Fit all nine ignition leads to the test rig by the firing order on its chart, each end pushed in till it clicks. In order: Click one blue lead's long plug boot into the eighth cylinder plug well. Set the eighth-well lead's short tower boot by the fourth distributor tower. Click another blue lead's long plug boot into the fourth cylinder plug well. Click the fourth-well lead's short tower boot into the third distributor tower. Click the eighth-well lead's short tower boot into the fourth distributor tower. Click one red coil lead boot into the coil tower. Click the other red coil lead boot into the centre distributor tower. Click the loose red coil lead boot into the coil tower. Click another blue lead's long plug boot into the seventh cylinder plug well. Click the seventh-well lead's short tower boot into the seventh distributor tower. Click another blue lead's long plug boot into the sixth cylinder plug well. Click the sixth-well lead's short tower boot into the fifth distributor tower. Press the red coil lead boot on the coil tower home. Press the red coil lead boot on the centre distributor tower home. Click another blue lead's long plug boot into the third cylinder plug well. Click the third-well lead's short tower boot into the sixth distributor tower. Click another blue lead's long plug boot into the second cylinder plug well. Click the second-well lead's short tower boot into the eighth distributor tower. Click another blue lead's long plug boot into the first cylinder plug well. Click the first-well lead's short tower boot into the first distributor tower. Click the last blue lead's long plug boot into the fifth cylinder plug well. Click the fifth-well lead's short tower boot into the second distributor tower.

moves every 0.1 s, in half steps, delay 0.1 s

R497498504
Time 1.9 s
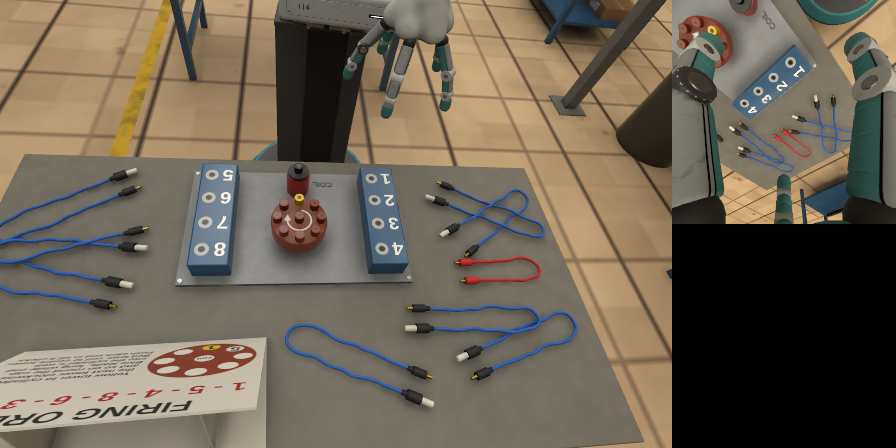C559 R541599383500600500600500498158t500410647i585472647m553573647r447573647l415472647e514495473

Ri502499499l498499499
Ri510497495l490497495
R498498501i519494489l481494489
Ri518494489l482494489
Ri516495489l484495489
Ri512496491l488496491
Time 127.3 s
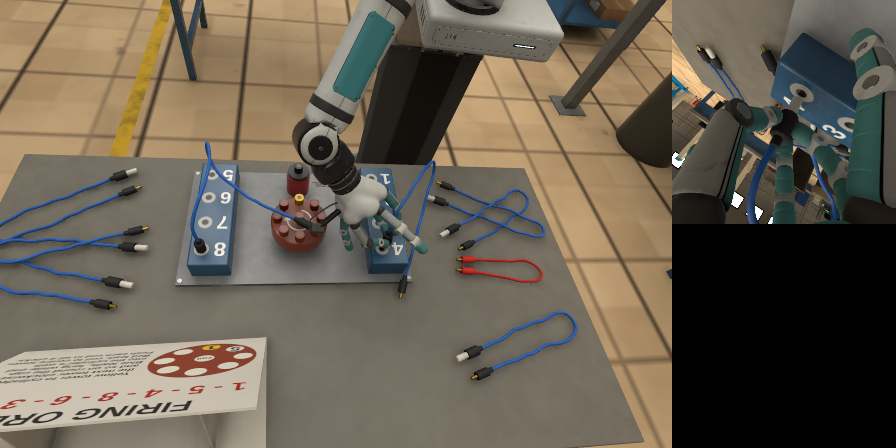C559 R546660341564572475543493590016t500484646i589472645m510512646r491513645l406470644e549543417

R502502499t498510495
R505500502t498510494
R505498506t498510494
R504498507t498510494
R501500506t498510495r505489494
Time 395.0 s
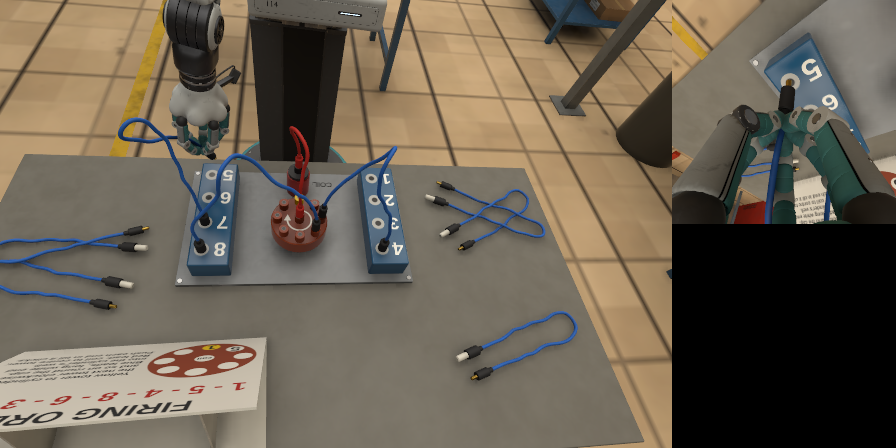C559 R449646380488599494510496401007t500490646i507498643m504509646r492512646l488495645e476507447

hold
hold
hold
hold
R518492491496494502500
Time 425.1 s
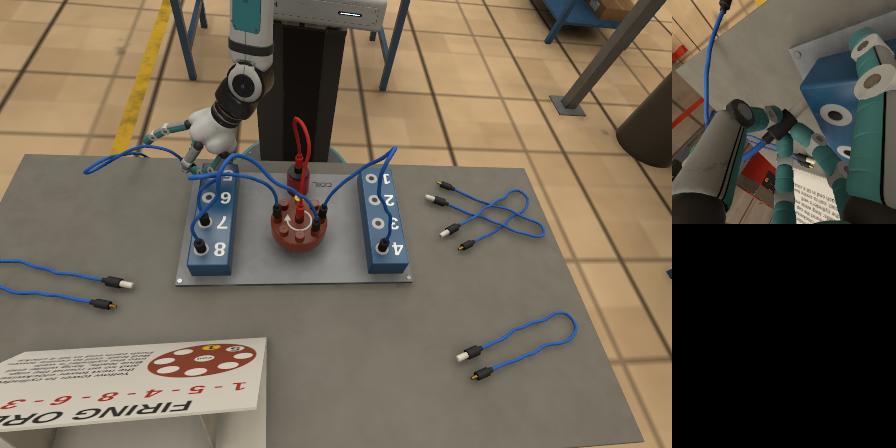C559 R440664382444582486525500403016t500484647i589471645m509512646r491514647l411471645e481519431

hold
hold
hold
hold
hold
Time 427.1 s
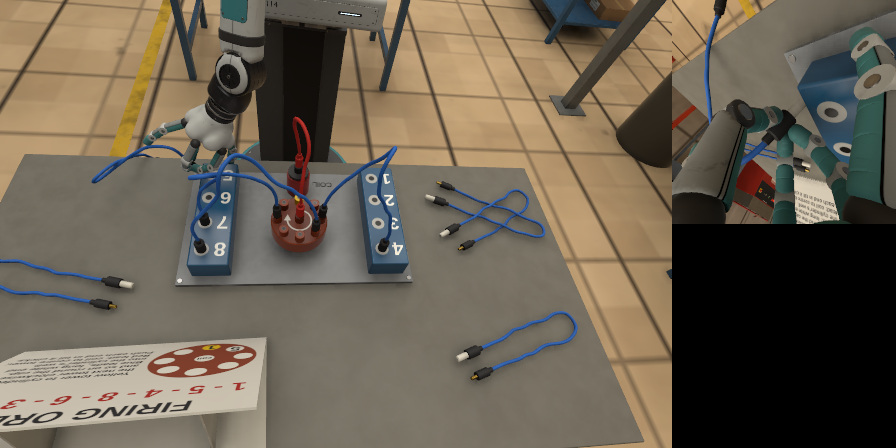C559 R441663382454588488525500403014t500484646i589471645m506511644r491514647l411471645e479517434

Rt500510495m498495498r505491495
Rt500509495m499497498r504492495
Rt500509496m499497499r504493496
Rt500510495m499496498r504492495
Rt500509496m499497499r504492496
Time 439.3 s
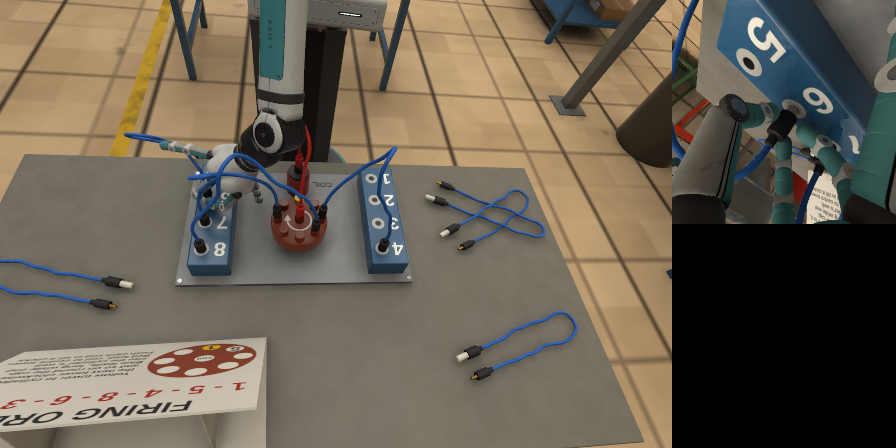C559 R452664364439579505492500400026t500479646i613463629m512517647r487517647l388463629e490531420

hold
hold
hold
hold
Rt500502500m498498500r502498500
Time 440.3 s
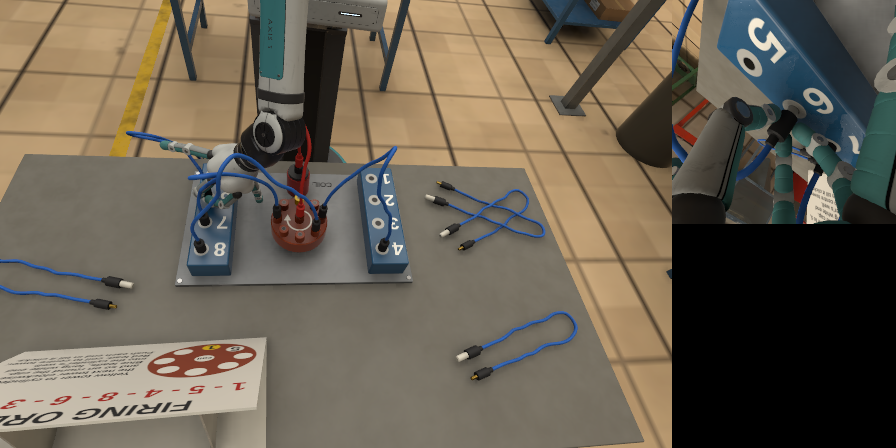C559 R452664364439579505492500400018t500480647i613463629m509512648r491513648l388463629e490531420

Rt500517492i496501503m493491493r507491493l503501503
Rt500526484i494502505m488484486r511484486l505502505
Rt500529479i494502505m485479482r514479482l506502505
Ri494502505m487480483r513479483l506502505
R498498501i494502505m487479484l506502505
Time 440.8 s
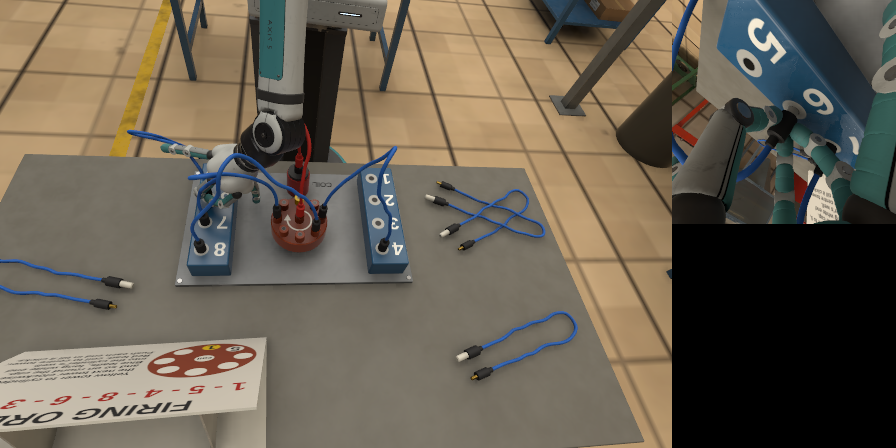C559 R452664364439579505492500400013t500484646i606465634m507512646r493512646l394465635e490531420

R498502501i494502504r512479484l506502505
R498506501t500527481i494502504l506502504
R498510501i494502504m488479484l506502504
R498514501i494502504l505502503
R498516501i494502504r512478484l505502503
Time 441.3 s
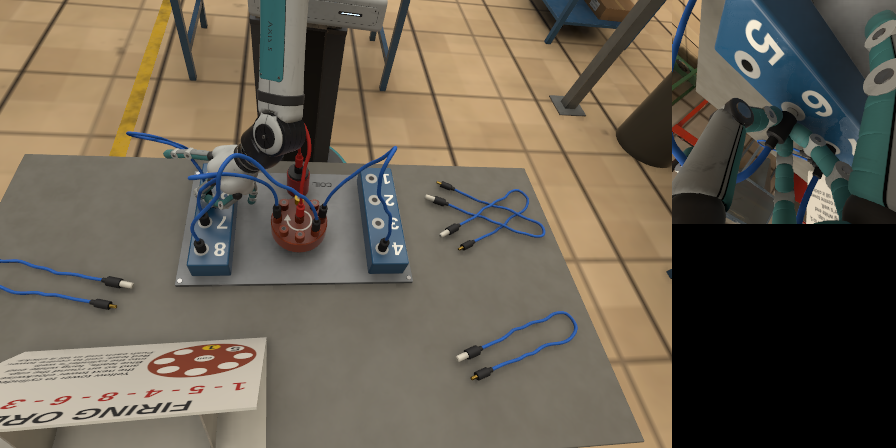C559 R452665364439579505492500400013t500484646i597468641m507512646r492512646l402468641e490532419

R498518501i493502504m487480483r514480483l505502503
R498518501i494502503l504501502
R496516502
Ri497501501m487480484l503501501
hold
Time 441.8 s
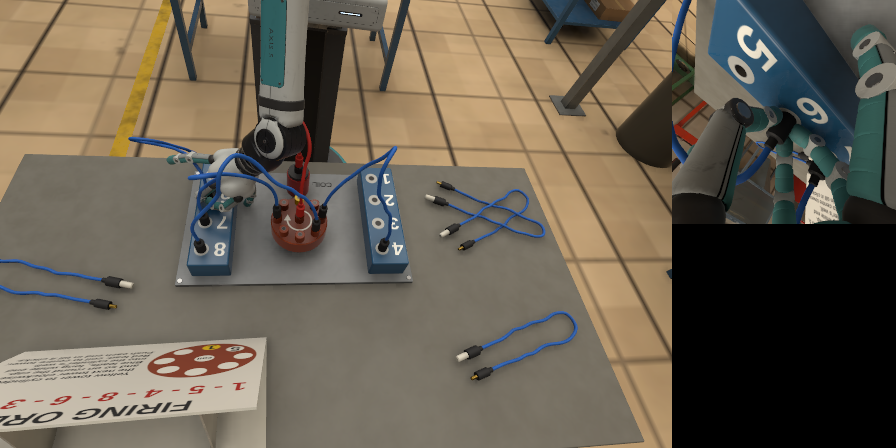C559 R452667364439579505492500400013t500484646i590470645m506512645r492512646l407470644e490534419

Rl503501501
hold
hold
hold
R496508502
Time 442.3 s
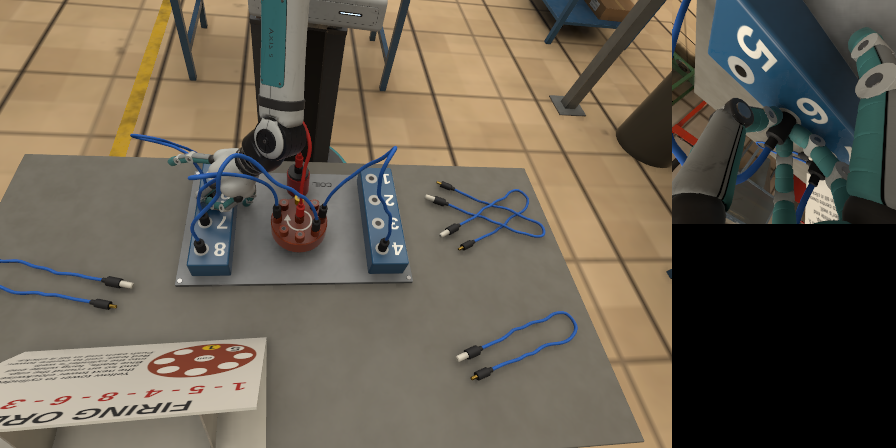C559 R452667364438579505492500400013t500484646i589471645m506512645r492512646l410471644e490534419

R496502502
R496498502
R496496502
R498496501
R498496501
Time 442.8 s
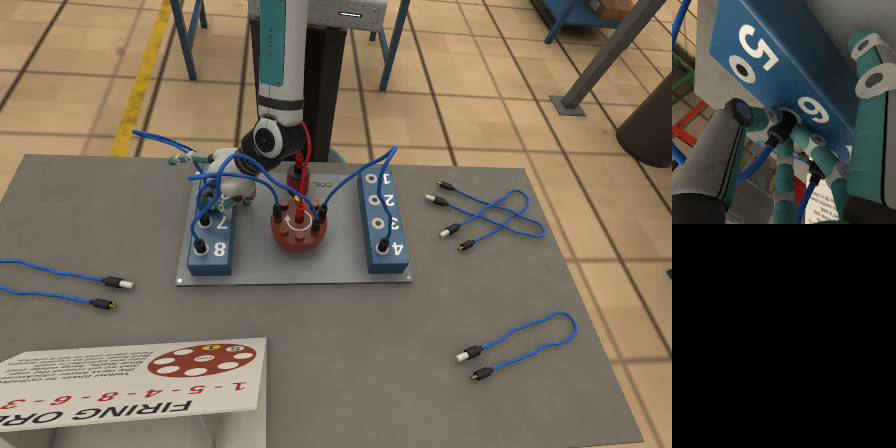C559 R452667364439579505492500400013t500484646i589471645m507512646r493512646l410471645e490533419

R498496501500500500500
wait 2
Rt500521486m489484488r510484488
Rt500508496m496494496r504494496
Rt500499500m500501500r500501500
hold
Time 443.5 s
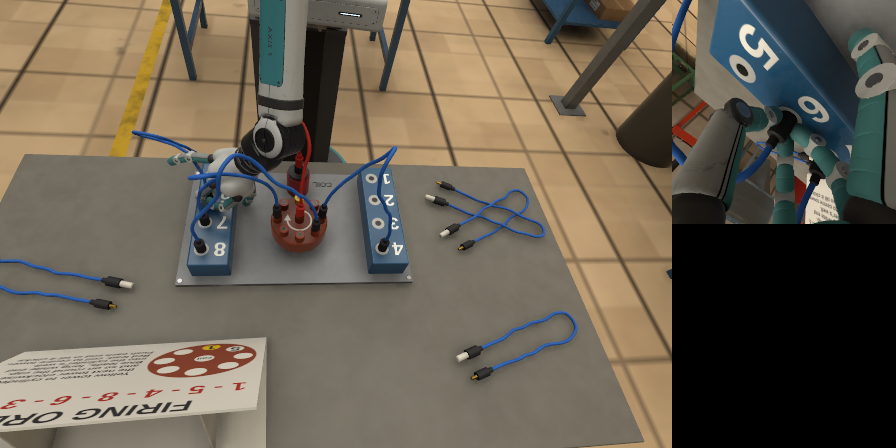C559 R452667364439579505492500400015t500483646i589471645m508512646r493513646l410471645e490533419

Rm500501500r499500500
Rt500500499r499500499
Rt500498499i502500499m502502499r497502499l499500499
Rt500498499m502503499r497503499
Rm502502500
Rt500499500i507497497m502502501r499502501l493498497
Rt500500501i514495492m502501501r499501501l490496494
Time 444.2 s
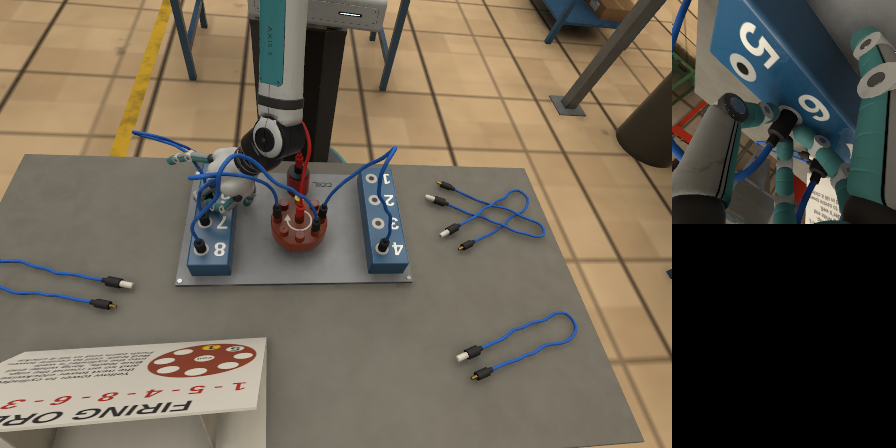C559 R452666364439579505492500400023t500479646i590471644m510516646r490516645l410471644e490533419

Ri513496492m502502501l487495492
R499496503m503502501l491497495
R507486501l495499497
R514472502l498500499
R517462503499498494500i504498497r499500501l496499497
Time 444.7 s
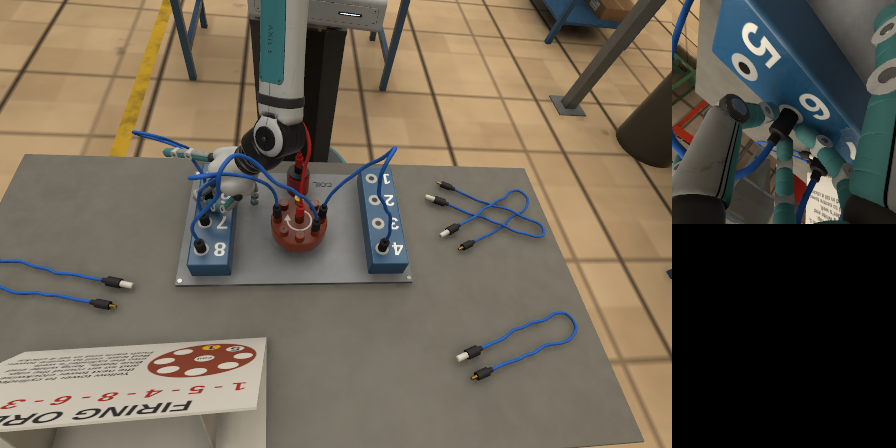C559 R453665364439579505492500400026t500479647i604466636m512518646r489517646l396466636e491531421

R519458506500496487500i506498495l494498495
R518450514499492476500i506498495l495498495
R514444520497488466500t500499500i505499496l496499496
R502436532499486461500l497499497
R490430543502486459500
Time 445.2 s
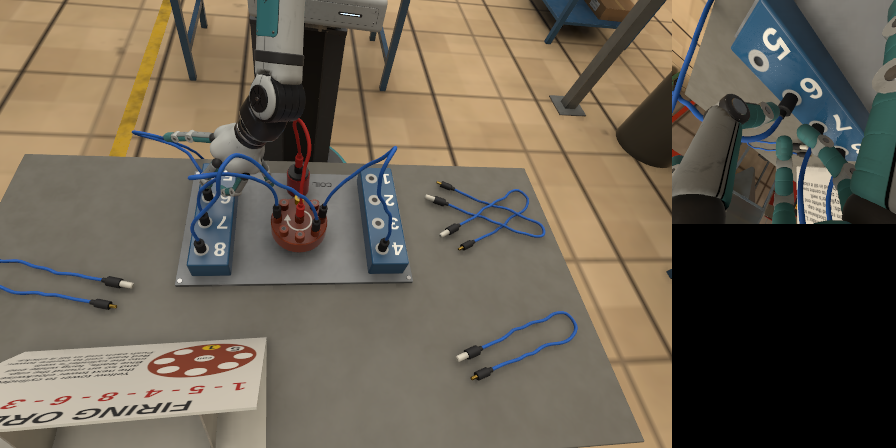C559 R459652367456590500499500400027t500479647i612464630m513518647r488517647l389464630e487515435

R479430548504486458500
R472432552504486458500
R469438551503486461500
R473446545504488467500
R482460531502492477500
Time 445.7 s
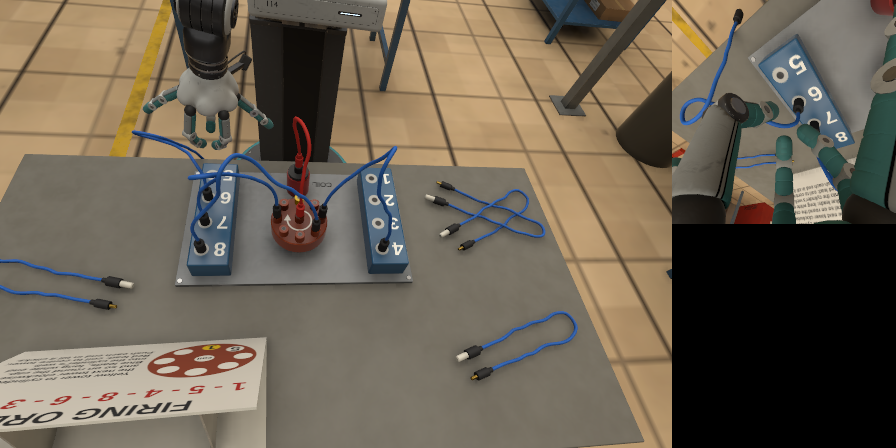C559 R454634380492600499513500401027t500478647i613464629m513518647r488517647l388464629e479502455

R492480515501496488500
hold
hold
Rr499500500
Rt500492503i497501503m505506503r495507503l502501503
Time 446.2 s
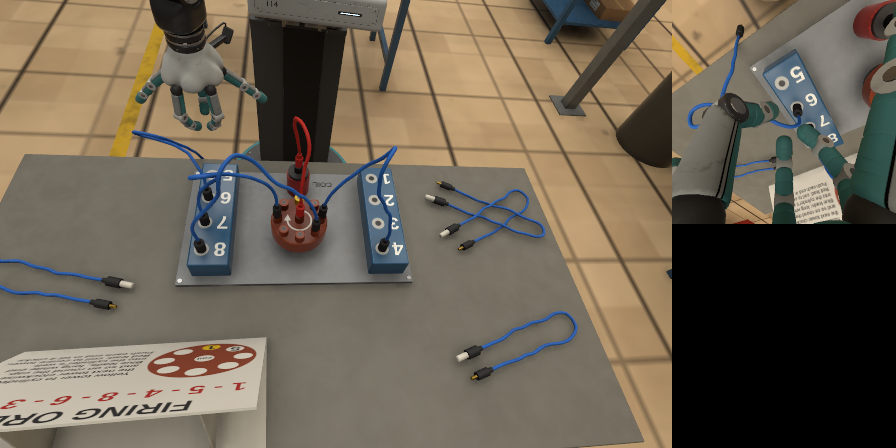C559 R453630383500600499516500401027t500478647i613464629m513518647r488517647l388464629e478502457

Rt500471507i489503509m517523507r482524507l511503509
Rt500450505i480506514m530542504r469542504l520506514
Rt500443497i477507514m533546497r466546497l523507514
Rt500461493i483505509m525534493r476534493l517506509
Rt500480494i491503504m513518494
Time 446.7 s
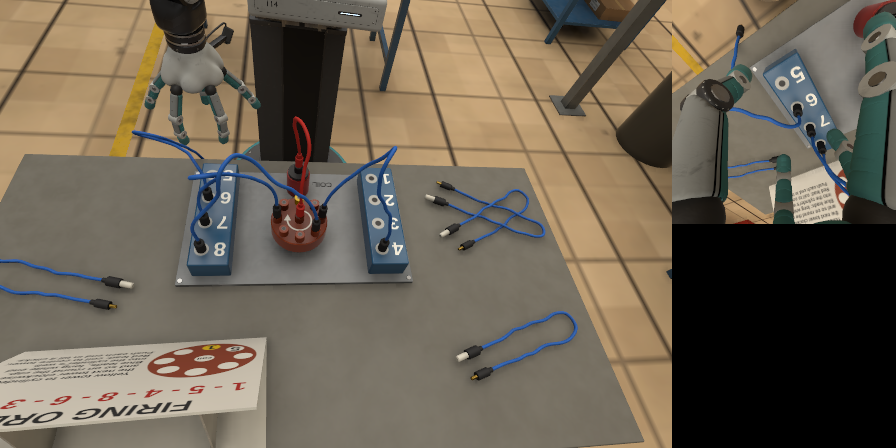C559 R453630383500600500516500401138t500421651i592470644m544561651r455561652l408470644e478502457

hold
Rt500498499
R498498505t500504499i498501500m500500499r500500499l502501500
R494506521499492498500t500510499i495502500m498497499r502497499l506502500
R493516539501484497500t500512500i492502500m496494500r504494500l508502500
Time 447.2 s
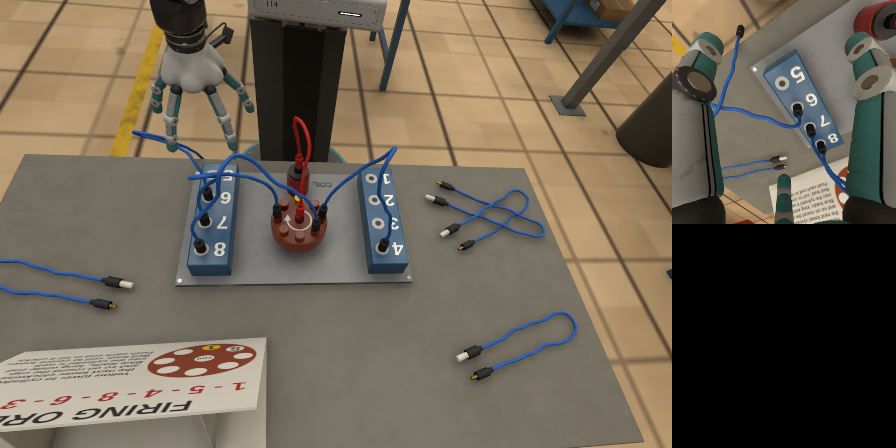C559 R452631384500600499517500401158t500413647i584473647m552572647r448572647l416473646e477501457

R490522552502478499500t500511500i491503500m494492500r505492500l509503500
R488524557500476500500t500507500i491503500m494492500r506492500l509503500
R489526559502476499500t500505500i490503500m494491500r506491500l510503500
R488526557502476499500t500504500i490503500m494492500r506491500l510503500
R487528555502476499500t500504500i489503500m493491500r507491500l511503500
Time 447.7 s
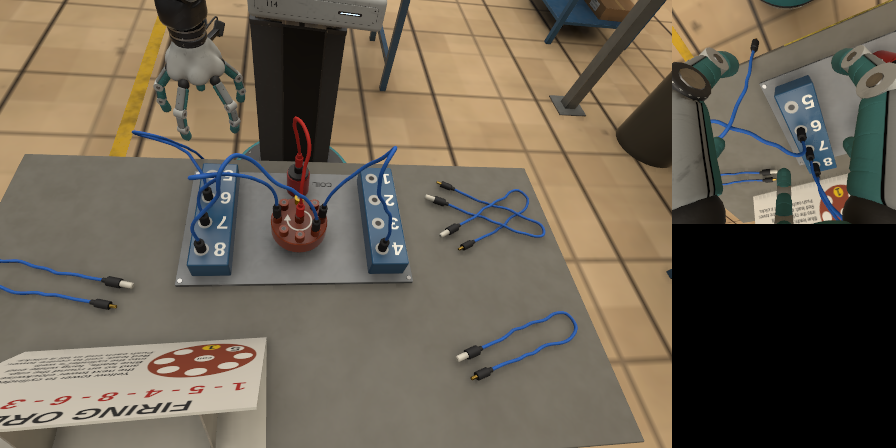C559 R450637398501600501537500407131t500427647i570477647m543559647r457559647l430477647e476500461

R486530554502476499500t500505500i489504500m493491500r507491500l511504500
R485536547502474499500t500506500i489504500m493491500r507491500l511504500
R484540539502474499500t500508500i489504500m494491500r507491500l511504500
R484544530502474499500t500508500i489503500m493491500r507491500l511503500
R484546521502476499500t500509500i489503500m493491500r507491500l511503500
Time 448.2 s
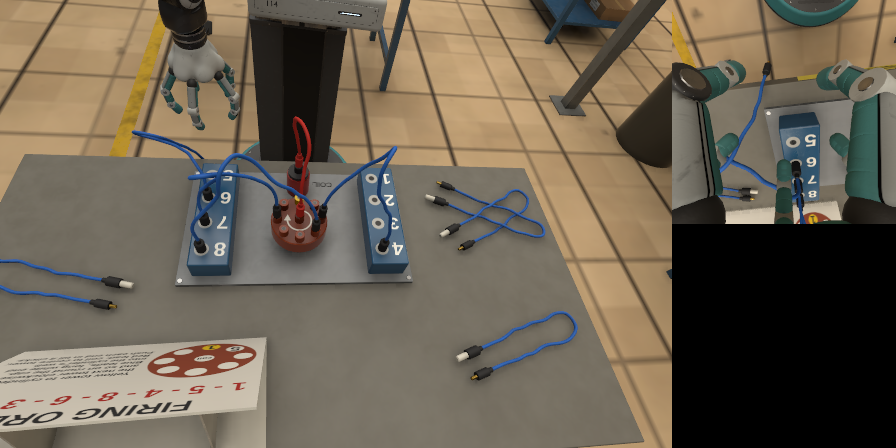C559 R446647410502600502559501419102t500437647i553483647m533546647r467546647l447483647e471502459

R485546514502478499500t500508500i489504500m493490500r507491500l511503500
R484546508500480500500t500509500i489504500m493490500r507490500l511504500
R484548503500480500500t500509500i489504500m493490500r507490500l511504500
R486548503500480500500t500510500i489504500m493490500r507490500l511504500
R485548501500480500500t500511500i489504500m493491500r507490500l511504500
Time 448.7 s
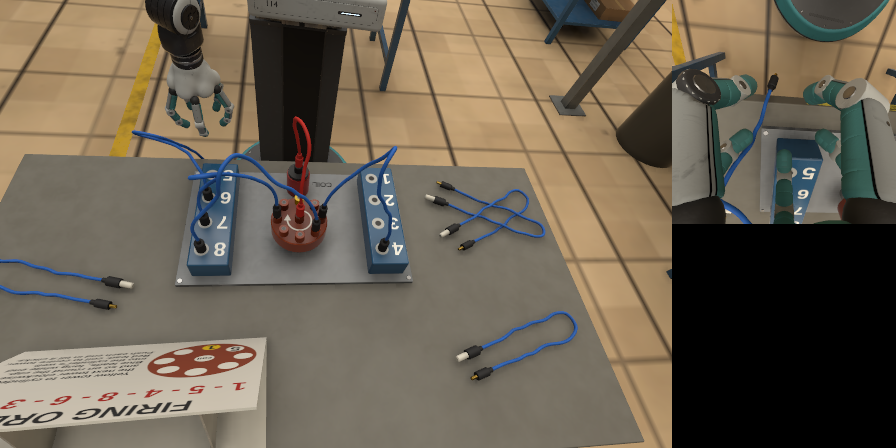C559 R441661412502600504574501433069t500450647i537488647m523532647r477532647l463488647e463509450

R485548501501480502500t500511500i489504500m493491500r507490500l512504500
R489546501501486502500t500511500i494502500m496495500r503495500l505502500
R494544501500490500500t500511500i494502500m497495500r503495500l505501500
R496540502t500511500l503501500
R499536503t500502499i495501498m497496498r503496498l505501498
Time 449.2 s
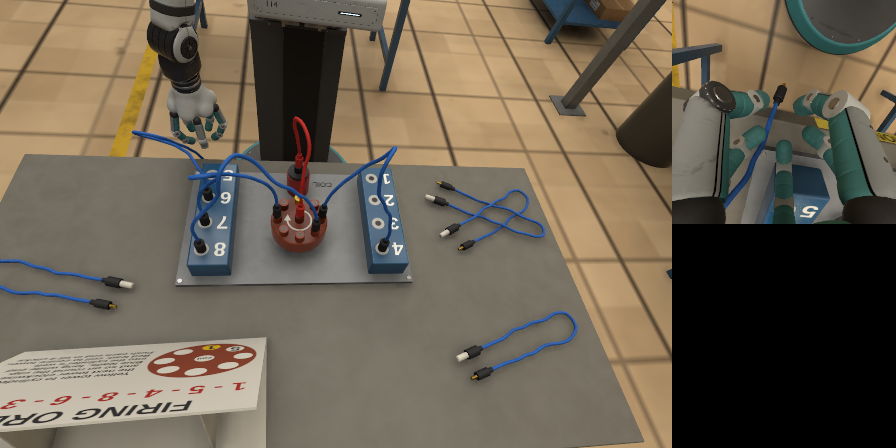C559 R438674412502600505583501444041t500468647i525492647m516522647r484521647l474492647e457518441

R499522503t500510495i483505492m490486492r510486492l517505492
Rt500503500i500499500m500499500r500500499l501500500
Ri504499502m502503502r498504502l496499502
Rt500500503
Rt500505497i492503496m495494496r505494496l507503496
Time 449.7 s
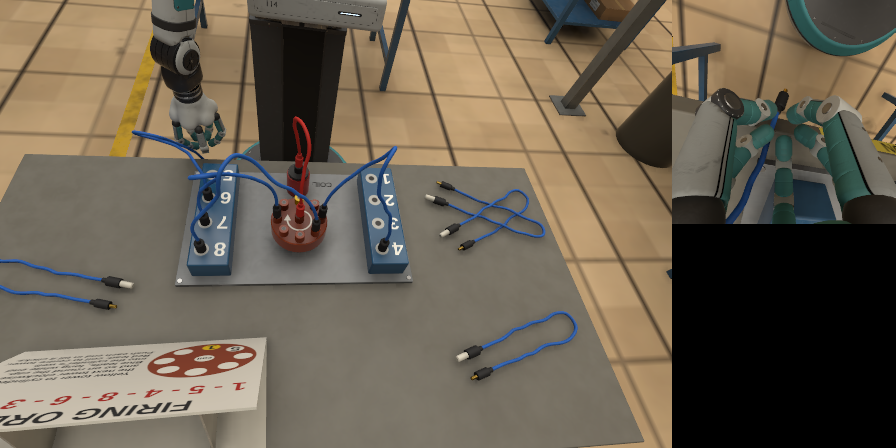C559 R438679412502600505583501444028t500475646i520493645m512517645r488517645l480493645e456520439

Rt500501500i501499500m501501500r499501500l499500500
R503498501i503499501r498502501
Rl495498503
hold
hold
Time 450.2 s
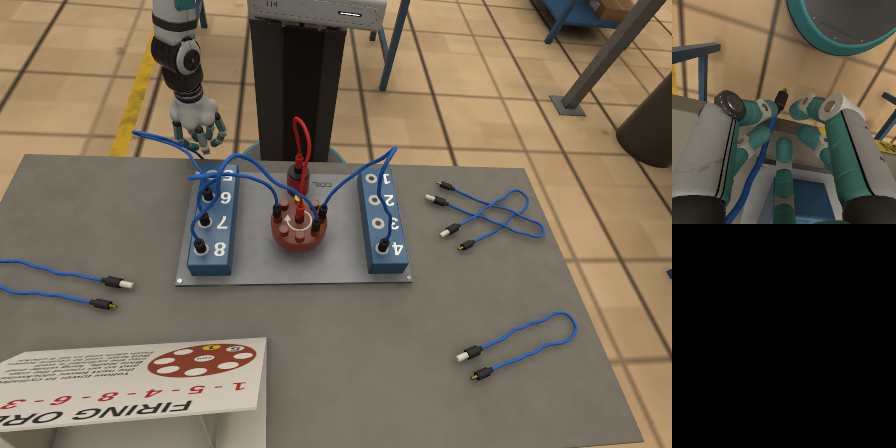C559 R438678412502600505583501444032t500475647i523493646m514519646r486519646l478493646e456520439

R497502490
R493506481
R492508479
R491508478
R494508478
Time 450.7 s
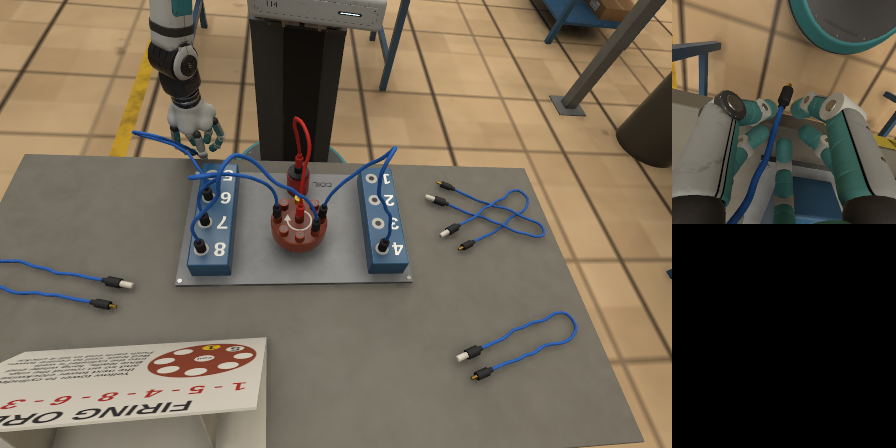C559 R437680408502600505583501444032t500475647i523492647m514519646r486520646l477492647e455523436

R493508481
R495504489
R498500496
hold
hold
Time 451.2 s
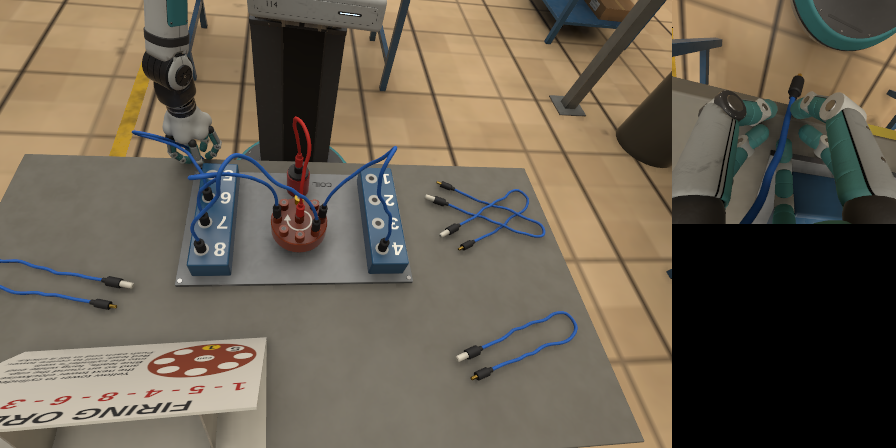C559 R436682404502600505583501444032t500476647i523492647m514519646r486520646l477492647e455525435

Rt500502500i499500500m500500501r501499500l502501499
Rt500505500i495501500m498497500r503496500l505502499
Rt500505500m497496500l505502500
Rt500505500i495502500m497496500r503496500l504501500
Rt500505500i495502500m497496500r503496500l504501500
Rt500505500i495502500m497496500r503496500l505501500
Rt500505500i495502500m497496500r503496500l505501500
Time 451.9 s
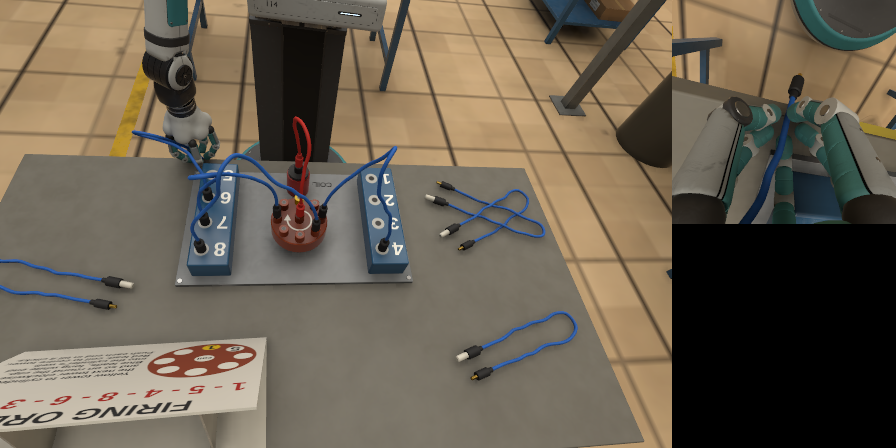C559 R436682404502600505583501444019t500483647i517494647m511515647r490514647l483494647e455525435

Rt500505500i495502500m497496500r503496500l505502500
Rt500505500i495502500m497496500r503496500l505502500
Rt500505500i494502500m497495500r503495500l505502500
Rt500506500i494502500m496495500r503495500l506502500
Rt500506499i491503501m496494500r504494500l507502501
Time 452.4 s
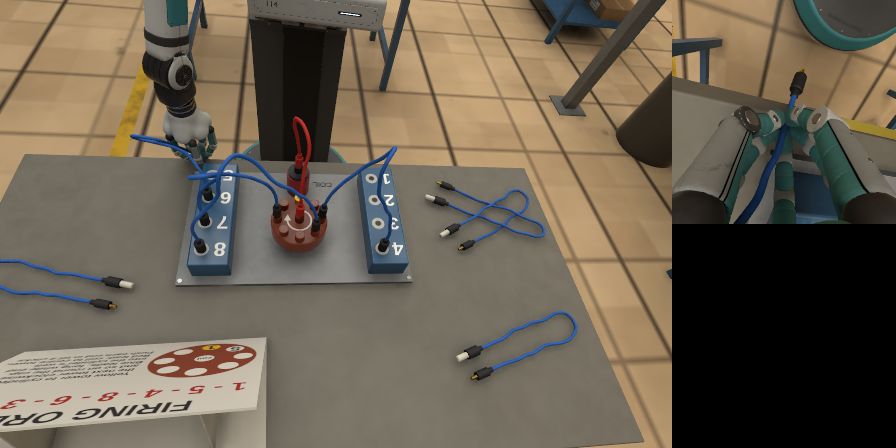C559 R436682405502600505583501444007t500489648i512496648m507510648r493510648l488497648e455525435

Rt500508499i490503500m495493501r506493501l509503501
Rt500509499m494492499r506491499l510503498
Rt500509498i495502496m494492497r506492497l511503496
Rt500509495i489504495m493491495r508489494l512504495
R500500500t500513491i482506491m489485491r512483490l519506491
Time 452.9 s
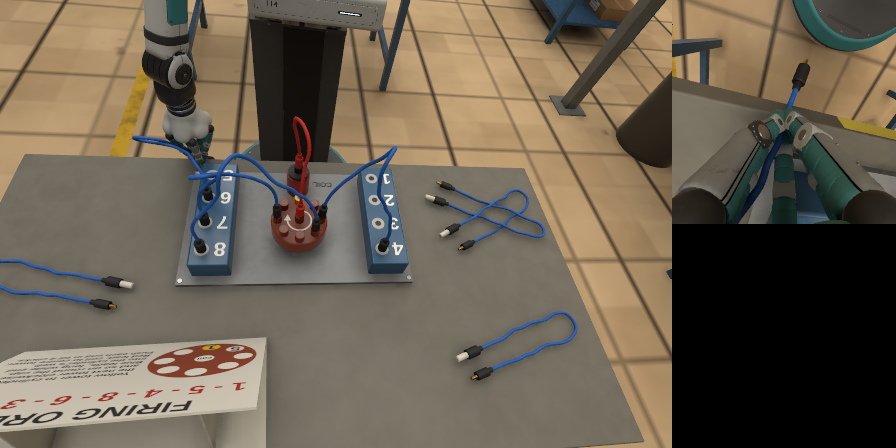C559 R436681405502600505583501444004t500492651i509497651m506508652r493510652l490497652e455525435

R500486504t500518489i476507488m485480487r516478486l525508487
R499470512t500518489i475508486m484479486r515477485l525508486
R500460513
R502456513r514477486
R504446505500504500500
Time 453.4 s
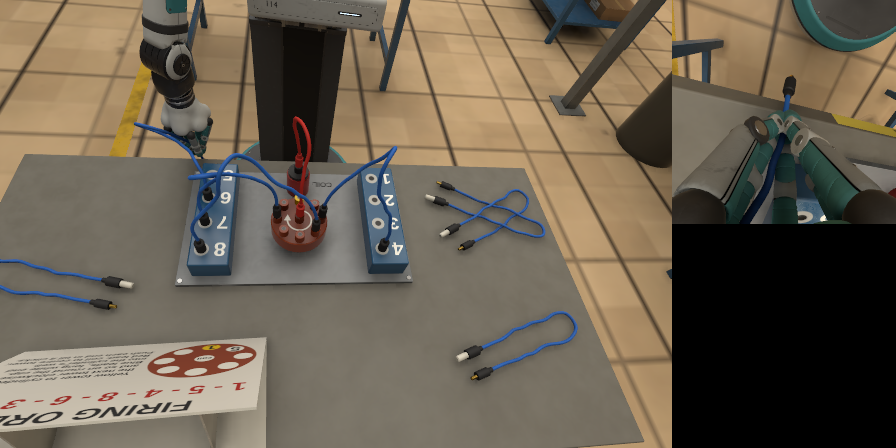C559 R436675407502600505583501444003t500492649i508498651m506508652r495510652l491497652e457518440

R505436497498508501500
R508430494496510502500
R511428490496510502500
R512428488498510501500
R512432483497510499500
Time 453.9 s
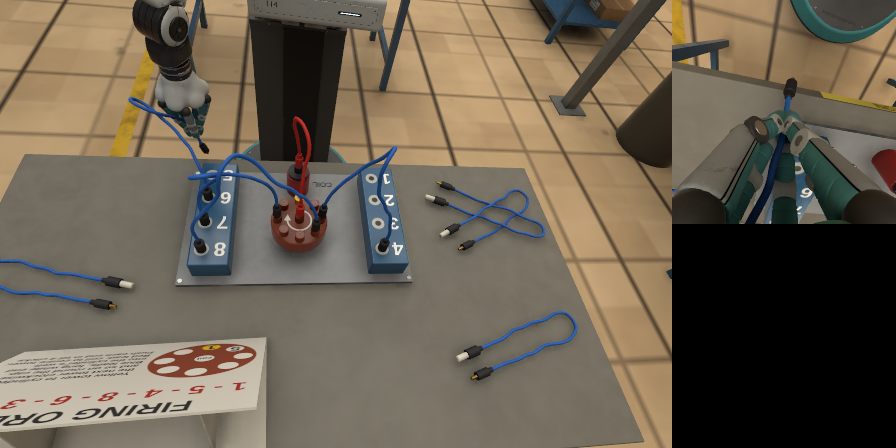C559 R438657405501600502578501438003t500492649i508498651m506508652r495509652l491497652e466507452

R515440472496510500500
R520448463496512502500
R521458456498512501500
R524468453498510501500
R524476448496508502500
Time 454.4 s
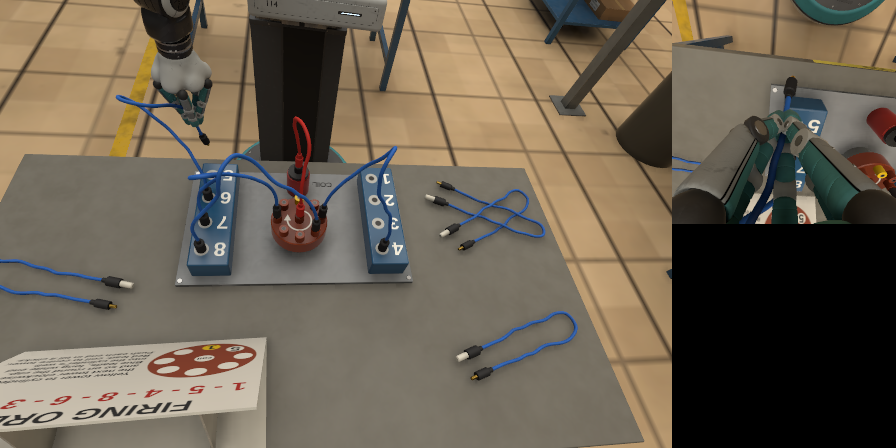C559 R443642395499600500571500430003t500492649i508498651m506508652r495509652l491497652e473503456

R524480448496508500500
R523482451496508500500
R519484457498508501500
R510490475
hold
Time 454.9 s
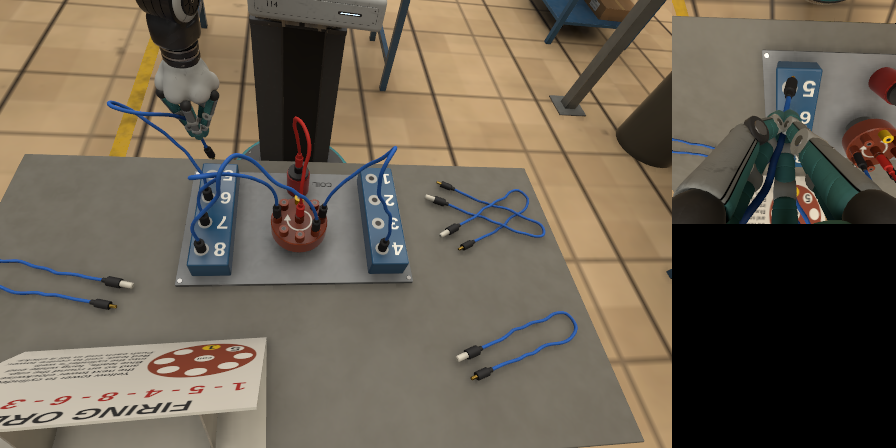C559 R449638382498600498566500425003t500492649i508498651m506508652r495509652l491497652e475504452

hold
R500498504497500499500
hold
hold
R498498501
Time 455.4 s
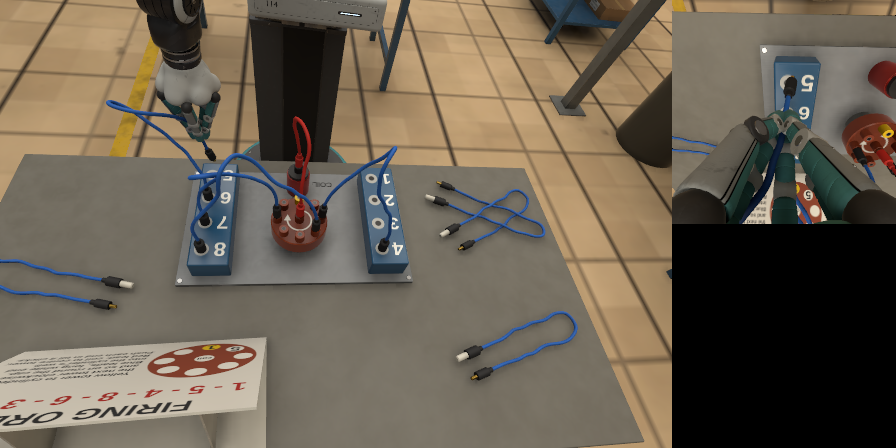C559 R449638381499600497566499425003t500492649i508498651m506508652r495509652l491497652e475504452

R498500501498500501500
R502504499487500509500
R504510500475500517500
R505516502477500516500
R506518499483500511500
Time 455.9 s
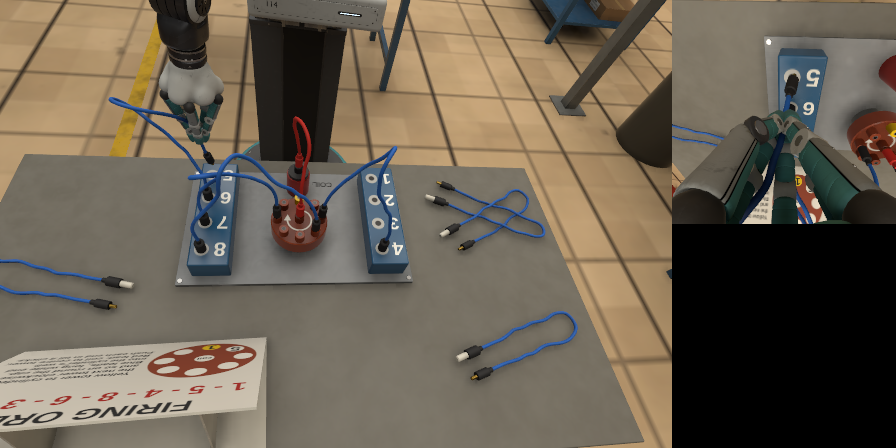C559 R449640381491598485566495425003t500492649i508498651m506508652r495509652l491497652e477502455

R504512498491500504500
hold
hold
hold
hold
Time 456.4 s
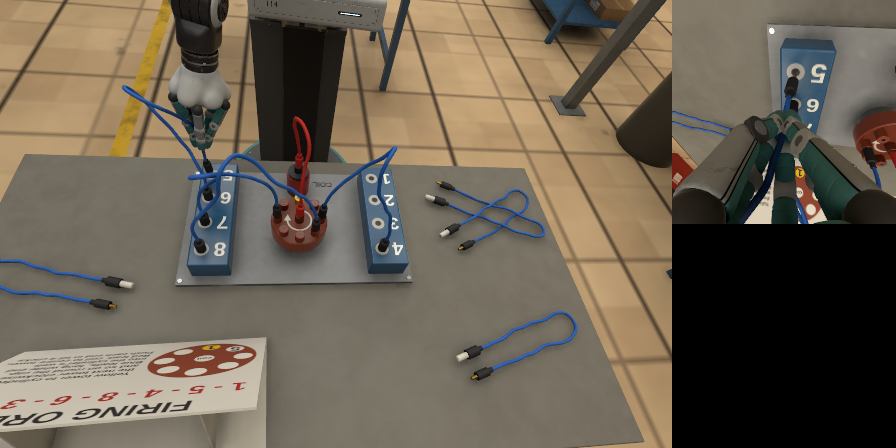C559 R450642380488597480566493425003t500492649i508498651m506508652r495509652l491497652e478502455

R498500505
R500504509
R499506507
R500506504
R499506503
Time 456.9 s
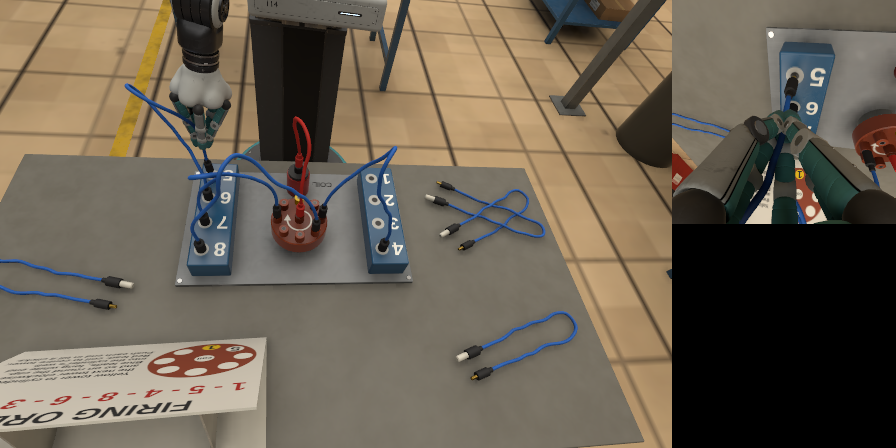C559 R450643381488597480566493425003t500492649i508498651m506508652r495509652l491497652e477503454

R499506503
R499504503
R499506503
R500506500
R500506500
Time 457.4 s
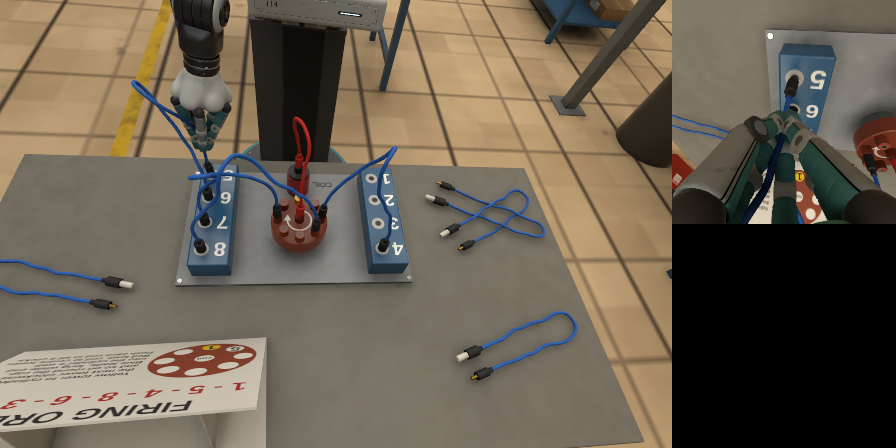C559 R450645381488597480566493425003t500492649i508498651m506508652r495509652l491497652e477503453

R499506503
R499506503
hold
hold
hold
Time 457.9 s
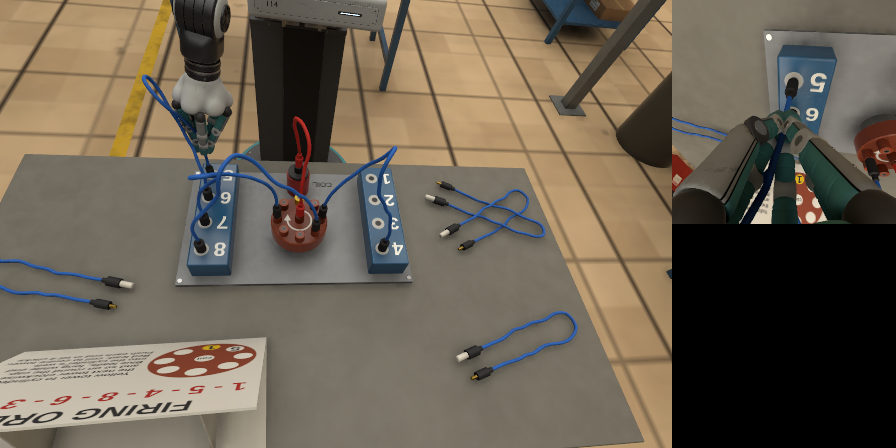C559 R450647381488597480566493425003t500492649i508498651m506508652r495509652l491497652e477504452

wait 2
Rt500515491i478507488m486481488r513480488l522507488
Rt500506495i489503494m493490493r506489493l512504493
Rt500496497i504498498m502503497r497501497l497499497
Rt500491499i510497498m506509498r493507498l491498497
Rt500494498i513497497m507511497r492510497l490499497
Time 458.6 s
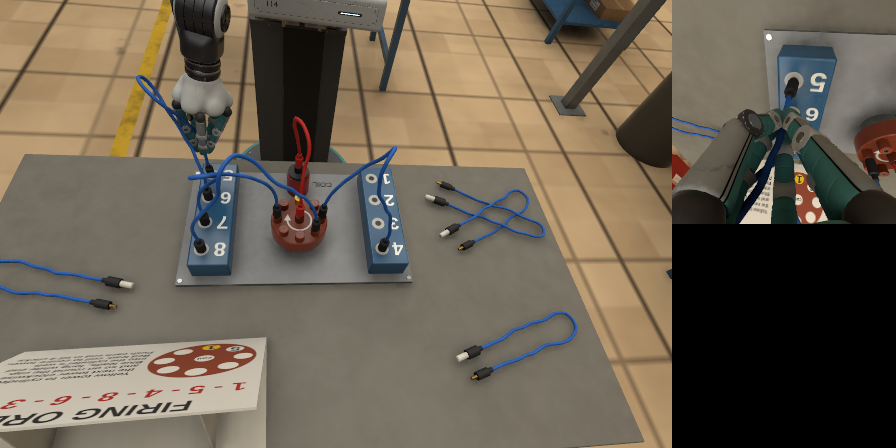C559 R450647381488597480566493425008t500487647i511496650m507508650r493509650l488495650e476504452

Ri508498494m504507495r495507493l494499494
Rt500500499i502500497m501501498l499500497
Ri498501499m499499499r501499498l502500499
R499504503498500501500r501498502
R499512503496500502500m499499500r502497502
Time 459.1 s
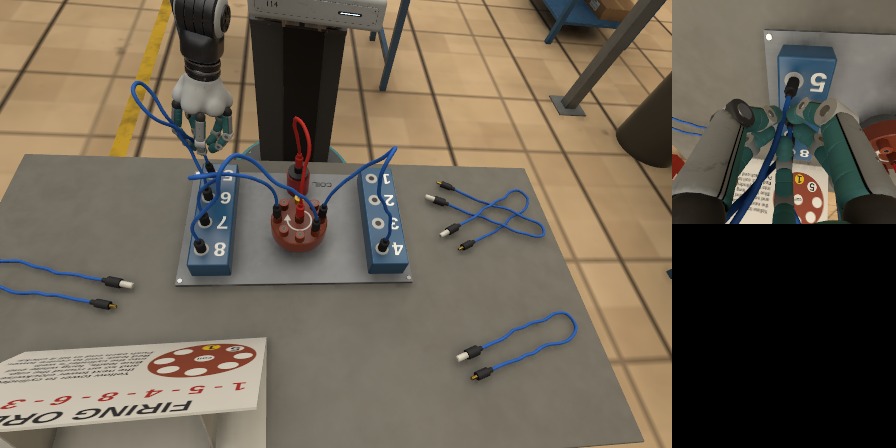C559 R450647381487597479566493426019t500484647i516495646m510514646r489515646l484494646e476504451

R501520502496500502500l501501500
R501522502496500502500r501498500
R502522504495500503500
R502520504495500503500
R502516504496500502500
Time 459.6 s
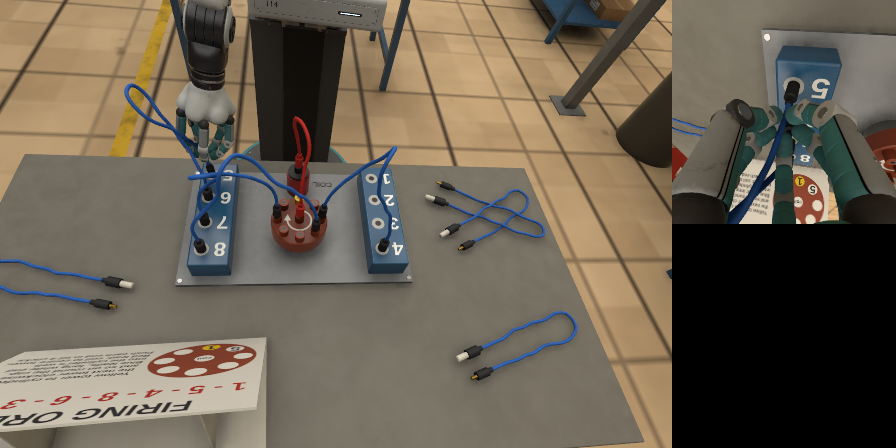C559 R450653381485596476567491426016t500484647i516495646m510513646r490513646l485495646e476507448

hold
hold
hold
hold
hold
